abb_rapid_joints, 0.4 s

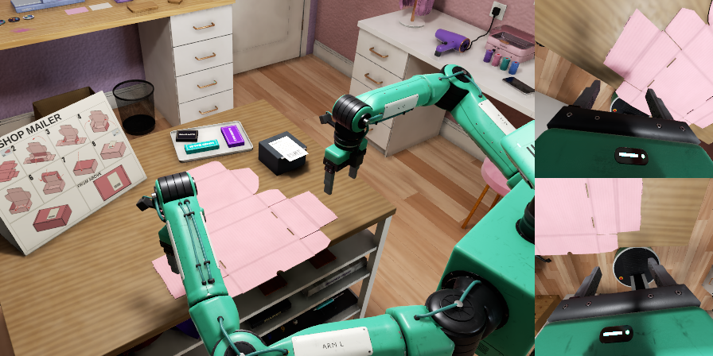R joints 112 11 -88 94 -68 95 -95, 496 58 1058, 0 -1 -100, -2 -100 1, 87. L joints 86 60 -67 83 89 -108 40, 617 466 981, -1 -5 -100, 28 -96 5, 85. Torso joints 517. Base. Camera -45 876 1864, 54 -54 -64, -69 -72 3
T_ROB_R: MoveAbsJ [112.0,11.1,-87.5,93.5,-68.0,95.3,-94.9], vmax, fine, tool0;
T_ROB_R: g_MoveTo 86.9;
T_ROB_L: MoveAbsJ [86.4,60.0,-67.4,83.2,88.7,-108.5,39.5], vmax, fine, tool0;
T_ROB_L: g_MoveTo 84.7;
Set_torso [517.1];
Set_base [0.0,0.0,0.0];

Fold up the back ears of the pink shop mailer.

T_ROB_R: MoveAbsJ [105.4,11.6,-94.3,98.8,-76.1,86.5,-86.9], vmax, fine, tool0;
T_ROB_R: g_MoveTo 17.5;
T_ROB_L: MoveAbsJ [88.7,45.7,-70.3,60.0,83.5,-104.9,37.0], vmax, fine, tool0;
T_ROB_L: g_MoveTo 15.3;
Set_base [-0.1,0.0,0.0];
